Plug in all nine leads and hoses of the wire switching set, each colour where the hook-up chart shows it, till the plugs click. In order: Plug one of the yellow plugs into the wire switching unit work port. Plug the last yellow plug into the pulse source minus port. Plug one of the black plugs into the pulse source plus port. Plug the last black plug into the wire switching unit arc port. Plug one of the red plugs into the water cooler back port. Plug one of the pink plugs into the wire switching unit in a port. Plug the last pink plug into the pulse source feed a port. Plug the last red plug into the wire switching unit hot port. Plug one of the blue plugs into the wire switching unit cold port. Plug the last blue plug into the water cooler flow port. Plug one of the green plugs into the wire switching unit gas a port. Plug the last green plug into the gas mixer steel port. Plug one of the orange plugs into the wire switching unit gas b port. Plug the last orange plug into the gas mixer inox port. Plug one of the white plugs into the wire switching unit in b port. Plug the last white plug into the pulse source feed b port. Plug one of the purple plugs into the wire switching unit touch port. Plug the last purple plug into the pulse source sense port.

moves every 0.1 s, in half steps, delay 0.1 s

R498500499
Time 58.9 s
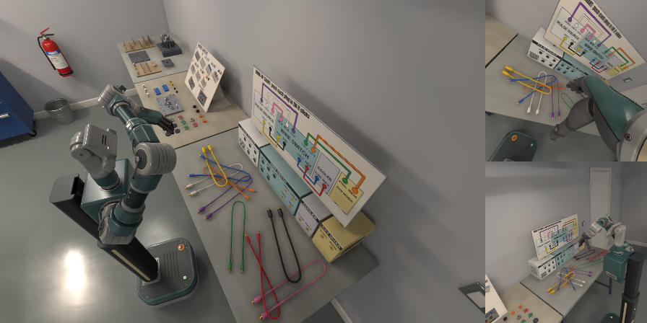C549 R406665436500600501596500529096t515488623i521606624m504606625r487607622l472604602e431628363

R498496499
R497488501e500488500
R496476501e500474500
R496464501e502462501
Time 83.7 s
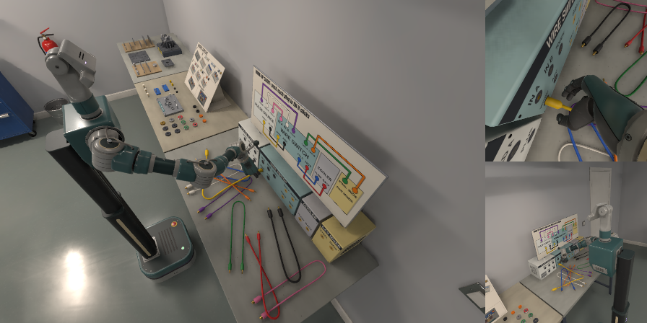C549 R515760459524583550544537418038t515520624i524574625m507574625r490540562l478539556e456682391

R417460458m499500500r500500502
R422466462r499501501
R440474471r499501501l500500502
R458482480r500501501
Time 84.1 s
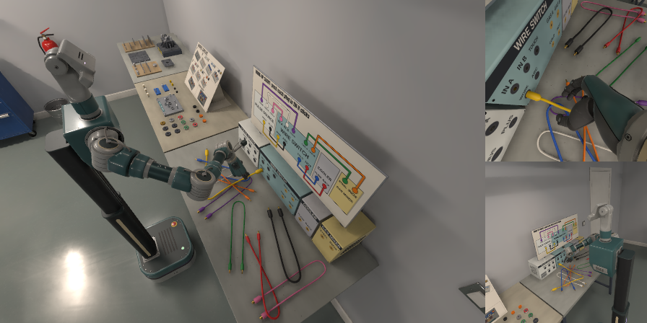C549 R499752451524583550544537418039t515520624i524574625m506574625r490540565l478539558e456677374

R478492492r500500501
R490498498r500500501l501500501
hold
R496498500
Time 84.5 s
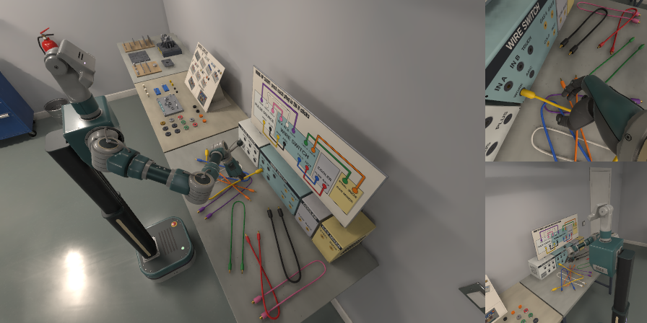C549 R495750449523583550544537418039t515520624i524574625m506574625r490540566l479539559e456676370

hold
hold
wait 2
Re503500499
Re503504497
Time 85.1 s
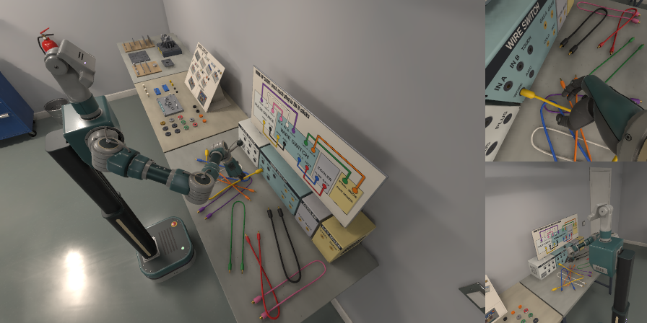C549 R495750449523583550544537418039t515520624i524574625m506574625r490540566l479539560e456676370

Re504508495
R497496501e502512494
Re502516494
R497496501e503518493
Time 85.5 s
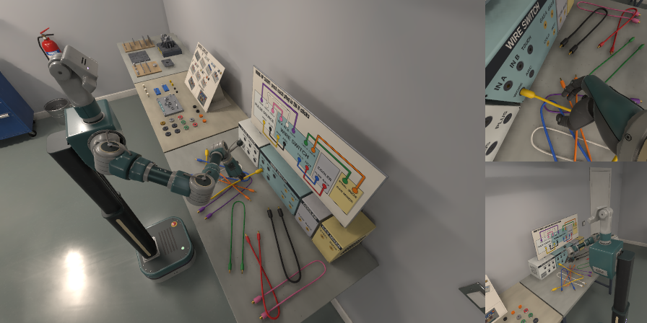C549 R495750449523583550544537418039t515520624i524574625m506574625r490540566l479539560e457678370

Re503520493
Re503522493
Re503524493
Re503524493
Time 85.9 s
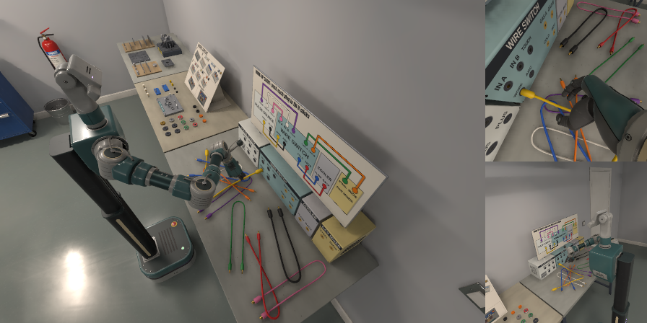C549 R495750449523583550544537418039t515520624i524574625m506574625r490540566l479539560e457682368

Re502524494
Re502522494
Re502522494
Re502522494
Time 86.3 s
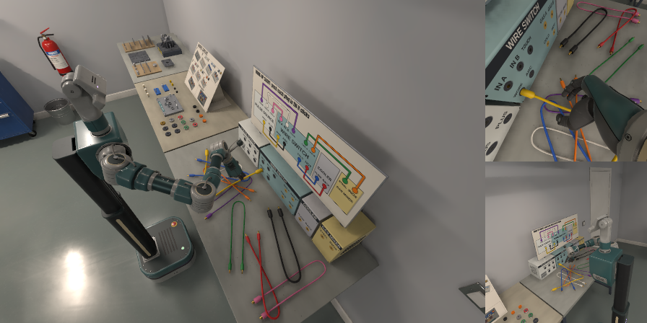C549 R495750449523583550544537418039t515520624i524574625m506574625r490540566l479539560e458687367

Re501524496
R497500501e501522496
Re501520496
Re501520496
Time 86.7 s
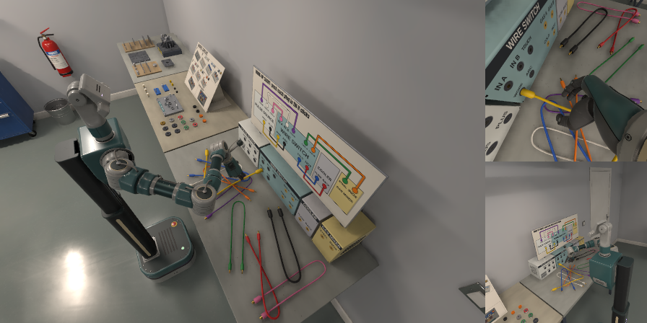C549 R495750449523583550544537418039t515520624i524574625m506574625r490540566l479539560e458692366

Re501522496
R498500499e501518496
Re501510498
hold
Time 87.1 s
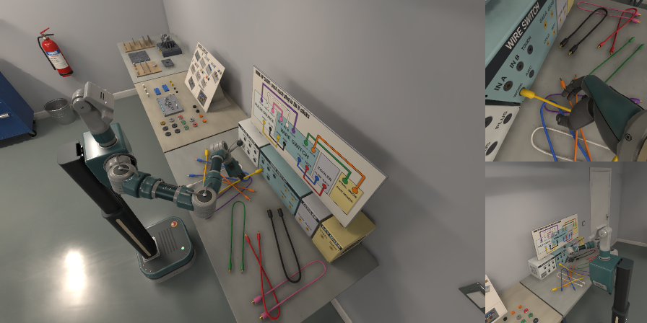C549 R495750449523583550544537418039t515520624i524574625m506574625r490540566l479539560e459696366

hold
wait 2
R497500501
hold
R491500507
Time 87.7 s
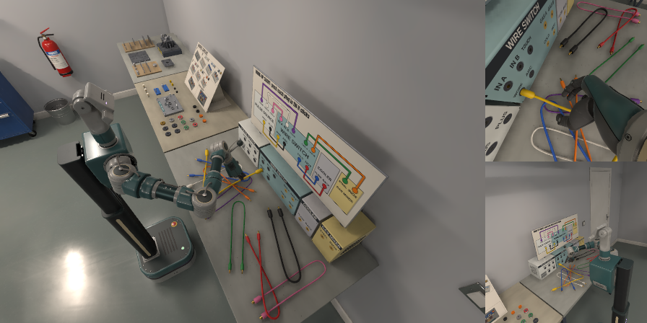C549 R495750449523583550544537418039t515520624i524574625m506574625r490540566l479539560e459696366

R476500523
R458502544500498500500
R437502566498496499500
R422504582496488499500
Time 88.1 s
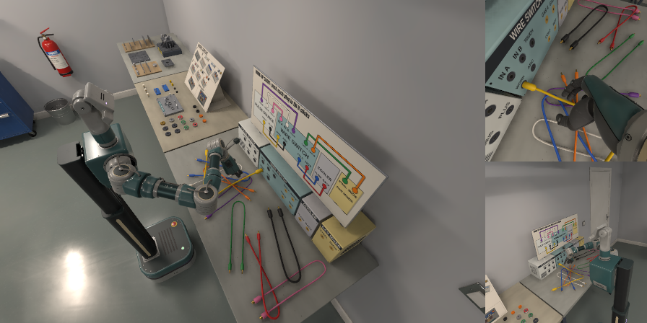C549 R489751455523583551545537419039t515520624i524574625m506574625r490540566l479539560e460697370

R414504592493476497500
R413504596489466494500
R414502594488456493500
R418504589486452491500
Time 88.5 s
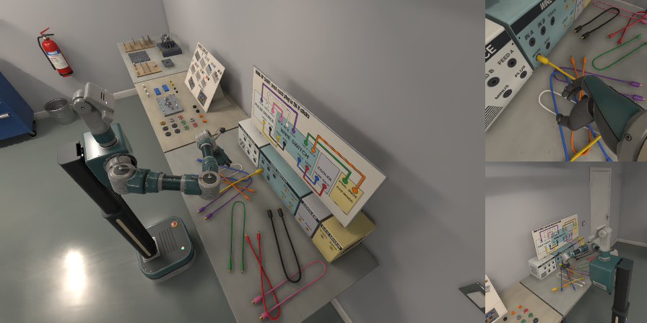C549 R472752474516586549561531427039t515520624i524574625m506574625r490540566l479539560e461698388

R423504585487452489500
R426506579487452489500
R431506575490450488500
R435508570490450486500
